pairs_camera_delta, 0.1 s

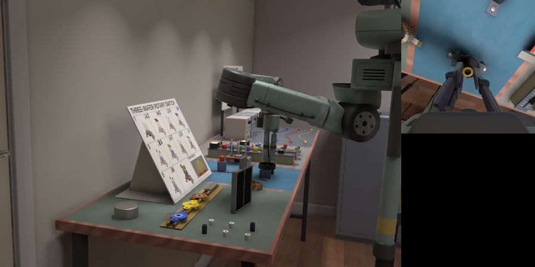R 241 76 1528, -2 99 15, -9 -16 98, 21. Base. Camera 1141, 2 -99 -16

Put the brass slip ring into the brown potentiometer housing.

position x=-1 y=+6 z=+2 grip=-8 | base forward=+0 left=+0 turn_left=+0.0
